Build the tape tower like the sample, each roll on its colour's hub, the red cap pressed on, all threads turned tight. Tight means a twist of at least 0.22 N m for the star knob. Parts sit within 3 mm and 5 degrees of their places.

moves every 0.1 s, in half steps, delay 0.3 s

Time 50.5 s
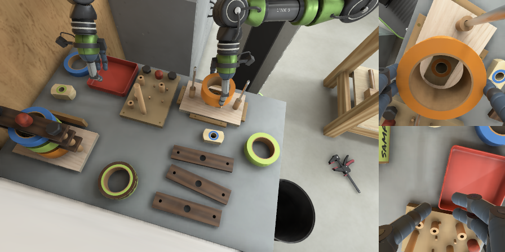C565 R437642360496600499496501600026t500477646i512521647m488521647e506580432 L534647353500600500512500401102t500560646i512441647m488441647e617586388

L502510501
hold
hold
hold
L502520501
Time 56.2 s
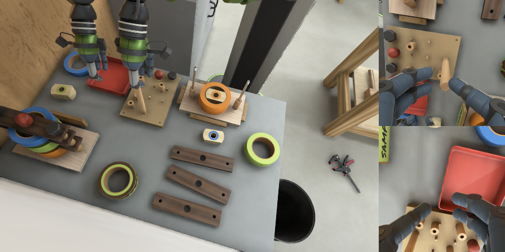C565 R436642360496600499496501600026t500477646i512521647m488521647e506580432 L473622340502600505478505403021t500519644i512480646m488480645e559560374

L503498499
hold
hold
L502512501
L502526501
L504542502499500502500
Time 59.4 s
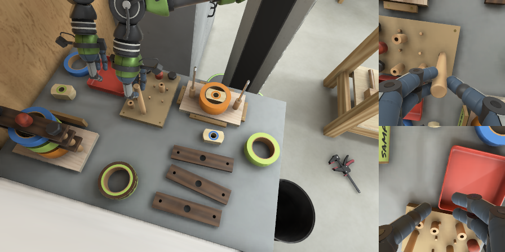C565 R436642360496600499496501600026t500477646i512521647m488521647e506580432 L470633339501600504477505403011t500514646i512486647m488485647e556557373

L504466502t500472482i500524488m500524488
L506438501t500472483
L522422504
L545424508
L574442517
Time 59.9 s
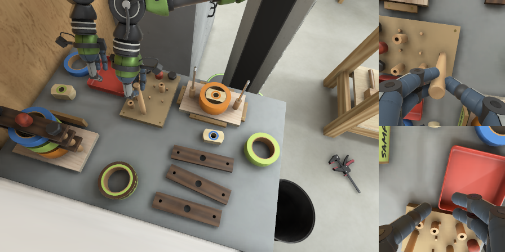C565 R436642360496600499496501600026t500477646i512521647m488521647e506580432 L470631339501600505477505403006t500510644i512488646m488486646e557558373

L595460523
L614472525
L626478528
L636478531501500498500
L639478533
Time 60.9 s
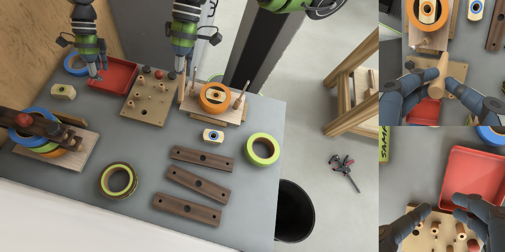C565 R436642360496600499496501600026t500477646i512521647m488521647e506580432 L509614347500600504477504403006t500510644i512488646m488486646e596582383

L576522518
L544524510
hold
L508504502
hold
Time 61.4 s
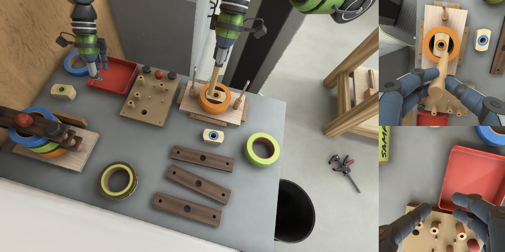C565 R437642360496600499496501600026t500477646i512521647m488521647e506580432 L531614352501600505477505403006t500510644i512488646m488486646e614585387

hold
hold
hold
L502500501
hold
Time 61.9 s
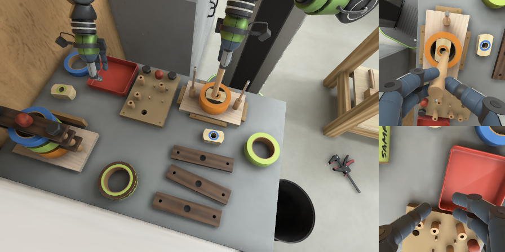C565 R437642360496600499496501600026t500477646i512521647m488521647e506580432 L532615352501600505477505403006t500510644i512488646m488486646e615586387

hold
L502500501
hold
Lt500474485i500525487m500526487
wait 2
L504500502502500501500
L508504502504500500500
L511506501
L513508500507500499500
L512508499
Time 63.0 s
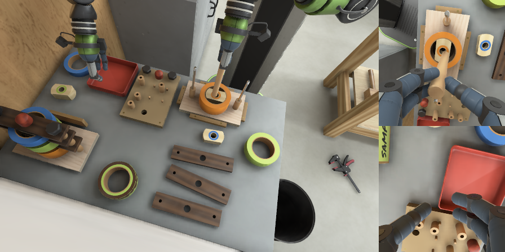C565 R437642360496600499496501600026t500477646i512521647m488521647e506580432 L532616352501600505477505403006t500510644i512488646m488486646e615586387

L509510500504500500500
L506512501
L504512502502500501500
L502512501
L502512501
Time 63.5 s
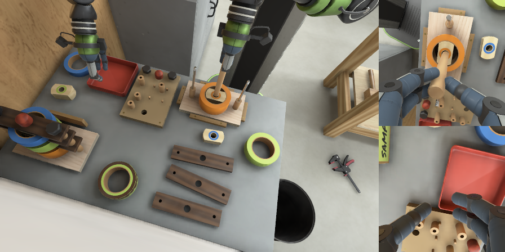C565 R437642360496600499496501600026t500477646i512521647m488521647e506580432 L534618352502600509477509403006t500510644i512488646m488486646e617586388

L503514499
L504514500
L504514502499500502500
L504512502
L502512501501500503500
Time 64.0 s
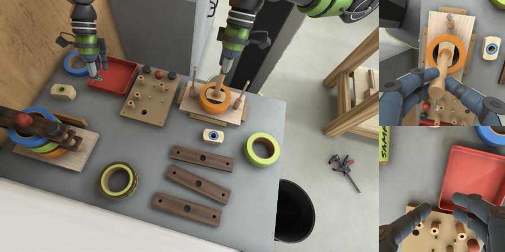C565 R437642360496600499496501600026t500477646i512521647m488521647e506580432 L534621352501600510477510403006t500510644i512488646m488486646e618586388

L502512501501500503500
L502512501
L504514502501500503500
L504514502501500503500
L504514502
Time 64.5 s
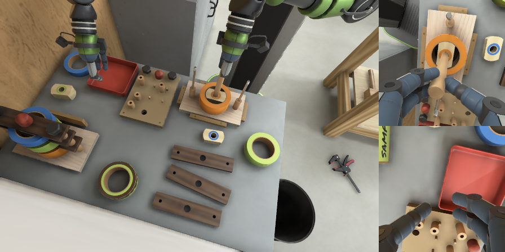C565 R437642360496600499496501600026t500477646i512521647m488521647e506580432 L534624352500600510477510403006t500510644i512488646m488486646e619586388

L502512501498500504500t500475486m500526486
L502512501
L502512501
L502512501
L502514501
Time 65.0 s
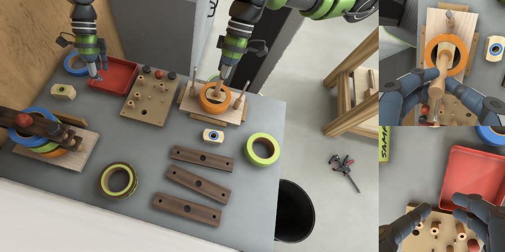C565 R437642360496600499496501600026t500477646i512521647m488521647e506580432 L534627352499600510477509403006t500510644i512488646m488487646e621586389

L502514501502500501500
L504514502
L504512502
L502512501
L502512501
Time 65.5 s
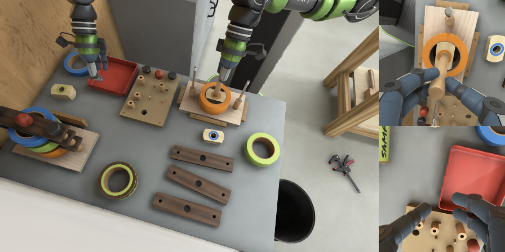C565 R437642360496600499496501600026t500477646i512521647m488521647e506580432 L534630352498599510477509403006t500510644i512488646m488487646e621586389

L502514501
L502514501
L502510501
L502506501
hold
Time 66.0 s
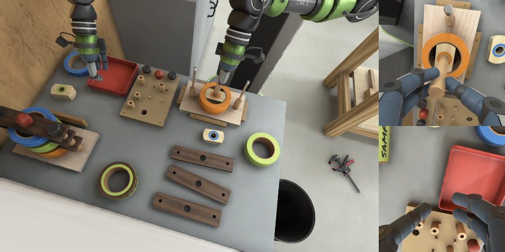C565 R437642360496600499496501600026t500477646i512521647m488521647e506580432 L534633352498599510477510403006t500510644i512489646m488487646e622586389

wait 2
L501506503499500497500
L499510502499500493500
L497514501
L499518502
L504522502
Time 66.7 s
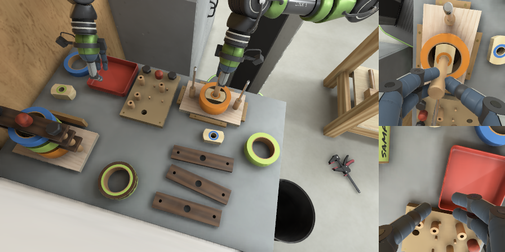C565 R437642360496600499496501600026t500477646i512521647m488521647e506580432 L534634352499600510477509403006t500510644i512489646m488487646e621586389

L504526502t500472483i500523489m500523489
L504530502
L502500501500500500500
hold
hold
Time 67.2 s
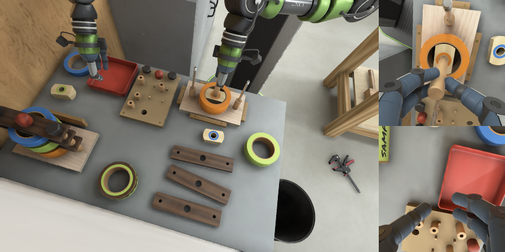C565 R437642361496600499496501600026t500477646i512521647m488521647e506580432 L533634352500600509477509403005t500509643i512488646m488486645e619586388

hold
L503500504
hold
L503500504500500500500
L503496504
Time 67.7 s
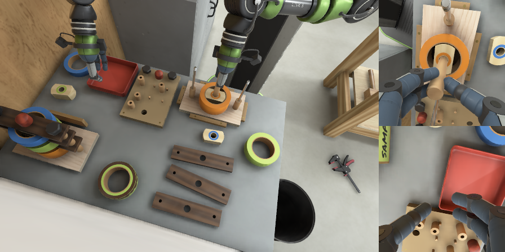C565 R437642360496600499496501600026t500477646i512521647m488521647e506580432 L533634352501600510477510403005t500509643i512488646m488486646e620586388

L503494504
hold
L503494504
hold
hold
hold
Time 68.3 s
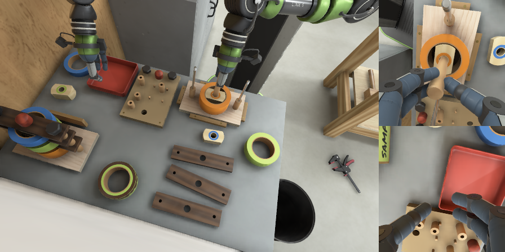C565 R436642360496600499496501600026t500477646i512521647m488521647e506580432 L533634352501600510477510403005t500509643i512488646m488486646e620586388

L502494501t500476486i500522489m500523490
L502492501t500488495i500510496m500511496
Lt500501500i500499500m500499500
Lt500502500i500498500m500498500
Lt500502500i500497500m500497500
Lt500502499i500497499m500497499
Lt500502499i500497499
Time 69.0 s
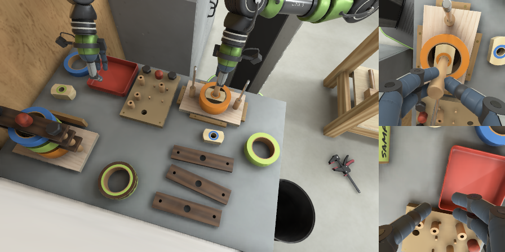C565 R436642360496600499496501600026t500477646i512521647m488521647e506580432 L533633352501600510477510403009t500511644i512487647m488484646e620586388

hold
L503484499t500508501i500492501m500493501
L504454497t500518502i500484501m500484501
L502436477498500499500t500522502i500480501m500482501
L503440442t500518501
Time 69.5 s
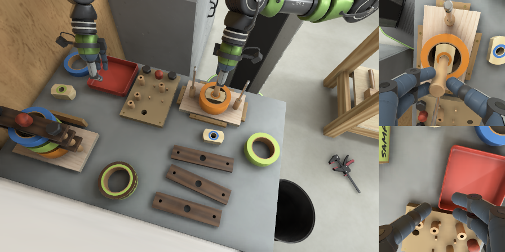C565 R437642360496600499496501600026t500477646i512521647m488521647e506580432 L533633353501600510477510403016t500515643i512483646m488481646e620586388

L503470404
L503508382498498499500
L503540371496498500500
L503556371494498499500
L504566374493500501500
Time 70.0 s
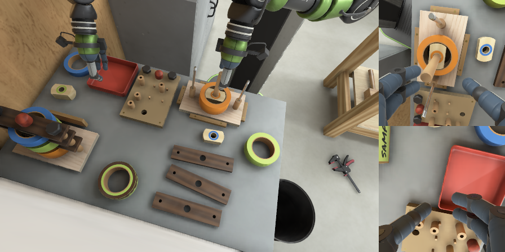C565 R437642361496600499496501600026t500477646i512521647m488521647e506580432 L533623342501600509477509403057t500538645i512463647m488463647e614585386

L505572376493500501500
L505582383493498501500
L504592389493498501500
L503600404493498501500
L504606422493500501500
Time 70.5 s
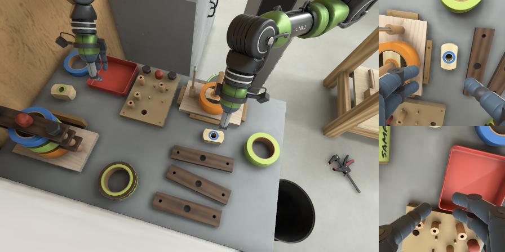C565 R437642360496600499496501600026t500477646i512521647m488521647e506580432 L533636315502600506478507403059t500538645i512462647m488462647e607584378

L503604446
L502594468
L502570486497500501500
L502540496
hold
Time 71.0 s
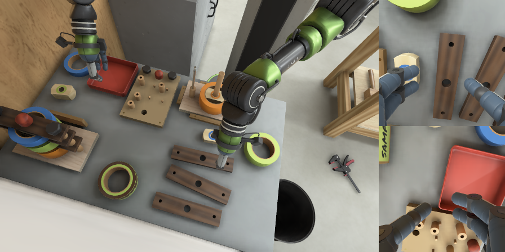C565 R437642360496600499496501600026t500477646i512521647m488521647e506580432 L534657297502600503479503402059t500538645i512462647m488462647e599581369

hold
hold
L502508501
L499518502
L499526502
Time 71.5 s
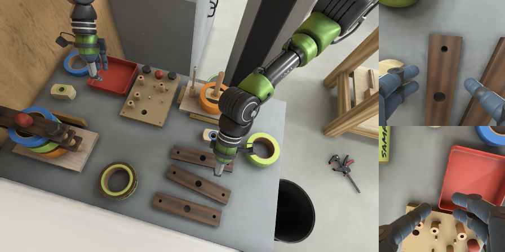C565 R437642360496600499496501600026t500477646i512521647m488521647e506580432 L534664296501600502479502402059t500538645i512462647m488462647e598580367

L499530502
L502528501499500502500
L502522501
L502514501
hold
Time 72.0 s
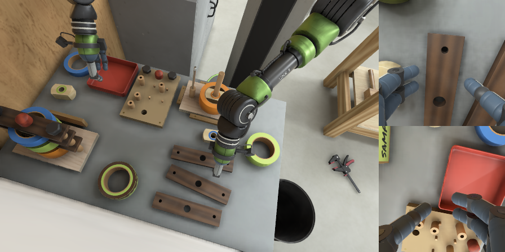C565 R437642360496600499496501600026t500477646i512521647m488521647e506580432 L533668296501600502479502402059t500538645i512462647m488462647e596579366

hold
hold
L504500502t500496501i500504500m500504500
L504502502t500495501i500505500m500505500
Lt500495500i500505500m500505500
L502500501t500495500i500505500m500505500
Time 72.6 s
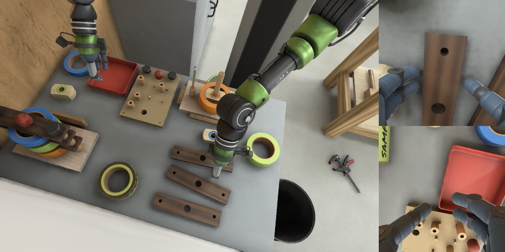C565 R437642360496600499496501600026t500477646i512521647m488521647e506580432 L533671296501600502479502402059t500538645i512462647m488462647e596579365

Lt500494500i500505500m500505500
Lt500495500i500505500m500505500
Lt500495500i500506500m500505500
Lt500494499i500504499m500504499
Lt500483495i500512497m500512497
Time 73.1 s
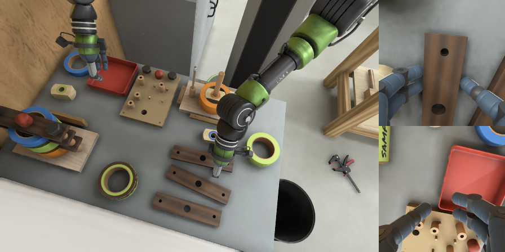C565 R437642360496600499496501600026t500477646i512521647m488521647e506580432 L533671296501600502479502402046t500532646i512469647m488469647e595579365

Lt500473490i500519494m500519494
Lt500471489i500521493m500521493
L501494503i500523493m500523493
L503474508
L504450515
L508428535
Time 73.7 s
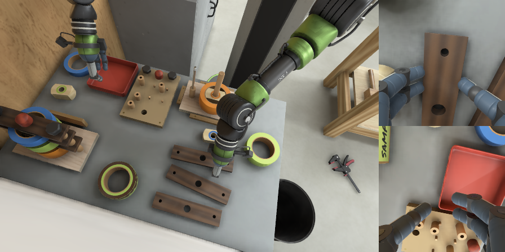C565 R437642360496600499496501600026t500477646i512521647m488521647e506580432 L533671296501600502479502402041t500529645i512470647m488470646e595579365

L511414556500502500500
L516406578
L519402591502504501500
L521402601
L522402603502504501500
